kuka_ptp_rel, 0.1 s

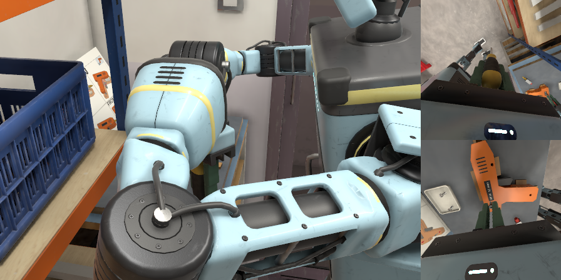R joints 68 56 -60 100 -106 96 130, 450 -342 963, -2 1 -100, -100 3 2, 8. L joints 108 40 -75 131 -70 101 139, 288 146 1154, -3 1 -100, 72 -70 -3, 29. Torso joints 507. Base. Camera 185 719 1571, 14 -86 -49, -99 -16 0

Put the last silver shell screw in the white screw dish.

R: PTP_REL {A1 1.96, A2 -3.43, A3 -0.38, A4 -7.12, A5 -1.05, A6 -0.01, A7 -3.71}
R: GRIP(5.8)
L: GRIP(0.1)
